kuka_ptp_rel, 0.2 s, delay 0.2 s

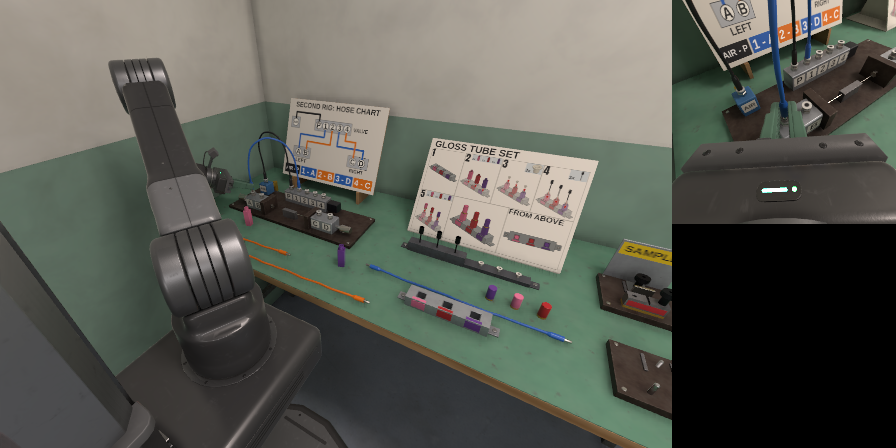R joints -60 69 73 -72 72 139, 555 419 99, 76 -48 -43, -53 -85 0, 11. Torso joints 490. Base. Camera -140 -344 562, 72 43 -54, 50 -87 -2

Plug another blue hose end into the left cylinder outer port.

PTP_REL {A1 0.03, A2 0.91, A3 -0.32, A4 -0.21, A5 -0.19, A6 0.57}
GRIP(0.2)
